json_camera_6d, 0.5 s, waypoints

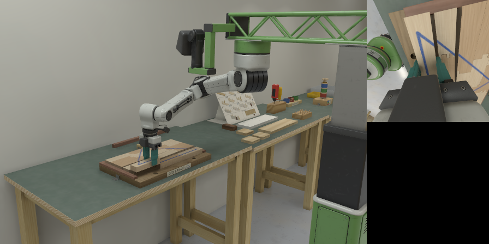R -148 175 1655, -1 97 26, -74 -18 65, 41. Base. Camera 677, 1 -97 -26
{"arm": {"position": [-0.148, 0.175, 1.655], "rotation": [-0.678, 0.184, -0.712, -0.735, -0.181, 0.653], "gripper": 0.041}, "base": [0.000, 0.000, 0.000]}

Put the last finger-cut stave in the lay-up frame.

{"arm": {"position": [-0.145, 0.183, 1.657], "rotation": [-0.677, 0.184, -0.712, -0.736, -0.181, 0.653], "gripper": 0.031}, "base": [0.000, 0.000, 0.000]}
